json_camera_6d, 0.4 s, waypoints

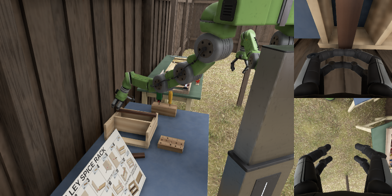R 702 -214 1516, -4 87 49, -82 -30 49, 60, tips 19 -38 146, 18 38 147, -18 38 146, -18 -38 147. L -217 70 1379, -44 79 43, -25 35 -90, 0, tips 19 7 126, 18 -4 126, -18 -5 129, -18 5 129. Base. Camera 790, 3 -90 -43
{"right": {"position": [0.702, -0.214, 1.516], "rotation": [-0.573, 0.381, -0.726, -0.819, -0.303, 0.487], "gripper": 0.060, "thumb": [0.019, -0.038, 0.146], "index": [0.018, 0.038, 0.147], "middle": [-0.018, 0.038, 0.146], "ring": [-0.018, -0.038, 0.147]}, "left": {"position": [-0.217, 0.070, 1.379], "rotation": [0.863, 0.504, -0.044, -0.252, 0.354, -0.901], "gripper": 0.000, "thumb": [0.019, 0.007, 0.126], "index": [0.018, -0.004, 0.126], "middle": [-0.018, -0.005, 0.129], "ring": [-0.018, 0.005, 0.129]}, "base": [0.000, 0.000, 0.000]}

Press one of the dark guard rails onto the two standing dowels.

{"right": {"position": [0.700, -0.215, 1.517], "rotation": [-0.572, 0.381, -0.726, -0.819, -0.301, 0.488], "gripper": 0.060, "thumb": [0.019, -0.038, 0.146], "index": [0.018, 0.038, 0.147], "middle": [-0.018, 0.038, 0.146], "ring": [-0.018, -0.039, 0.147]}, "left": {"position": [-0.215, 0.093, 1.384], "rotation": [0.863, 0.503, -0.049, -0.254, 0.348, -0.903], "gripper": 0.000, "thumb": [0.019, -0.013, 0.113], "index": [0.018, 0.024, 0.103], "middle": [-0.018, 0.024, 0.101], "ring": [-0.018, -0.024, 0.101]}, "base": [0.000, 0.000, 0.000]}
